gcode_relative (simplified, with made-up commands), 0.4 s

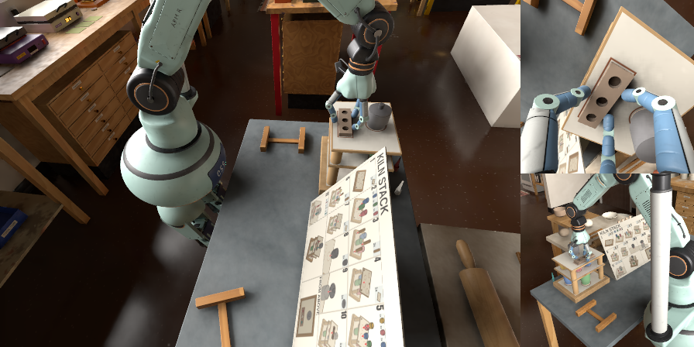R 482 89 207, -3 -1 -100, 100 1 -3, 50, tips 0 -36 147, 25 18 145, -26 18 145. Base. Camera 387 -547 705, -18 62 -76, 98 18 -9

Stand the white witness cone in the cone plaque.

G91 G1 X0.0 Y0.0 Z13.0 A0.0 B0.0 C0.0 S60.3
M100 (thumb) 0.0 -1.6 -1.0
M100 (index) 3.4 0.7 -0.3
M100 (middle) -4.0 0.7 -0.3
